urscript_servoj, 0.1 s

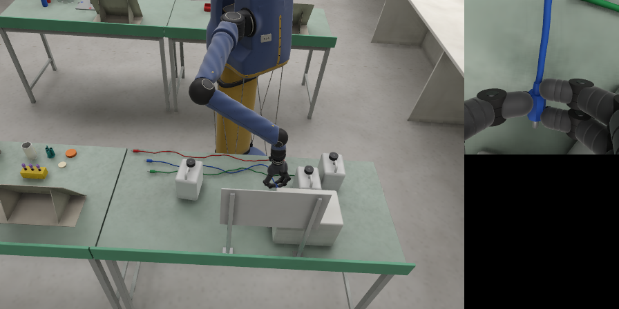R joints 88 53 -118 101 -55 -10 60, 740 -376 42, 12 5 -99, 25 97 7, 6, tips 0 -20 160, 15 7 162, -15 10 162. Torso joints 931. Base. Camera 1557 -1356 1577, -54 43 -73, 58 81 5
servoj([1.5376, 0.9172, -2.0511, 1.7554, -0.9594, -0.1670, 1.0513])
rq_move(246)
set_thumb([0.000, -0.020, 0.160])
set_index([0.015, 0.007, 0.162])
set_middle([-0.015, 0.010, 0.162])
set_torso([0.931])
set_base([0.000, 0.000, 0.0000])

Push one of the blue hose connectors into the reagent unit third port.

servoj([1.5235, 0.8647, -2.0690, 1.7201, -1.0128, -0.1626, 1.0450])
rq_move(255)
set_thumb([0.000, 0.003, 0.145])
set_index([0.015, -0.011, 0.149])
set_middle([-0.015, -0.010, 0.149])
set_base([0.000, 0.000, 0.0003])
